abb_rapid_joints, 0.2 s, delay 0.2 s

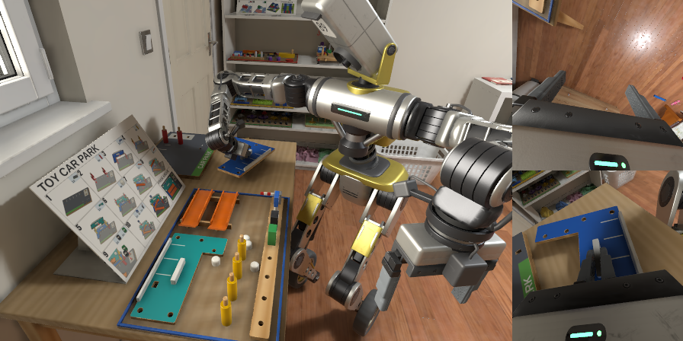R joints 74 81 -101 122 -77 115 -146, 151 -373 67, -80 -14 -59, -18 98 0, 11. L joints 108 46 -96 66 99 -101 69, 531 347 241, 0 0 -100, -75 66 0, 110. Torso joints 287. Base. Camera 901 355 613, -64 -57 -51, -67 74 2
T_ROB_R: MoveAbsJ [73.7,81.4,-100.6,121.7,-77.4,114.6,-145.6], vmax, fine, tool0;
T_ROB_R: g_MoveTo 11.2;
T_ROB_L: MoveAbsJ [108.4,46.4,-96.3,65.8,98.9,-101.5,68.6], vmax, fine, tool0;
T_ROB_L: g_MoveTo 110.0;
Set_torso [287.0];
Set_base [0.0,0.0,0.0];

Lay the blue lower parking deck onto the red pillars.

T_ROB_R: MoveAbsJ [75.0,86.2,-96.4,103.3,-65.7,114.7,-144.0], vmax, fine, tool0;
T_ROB_R: g_MoveTo 0.5;
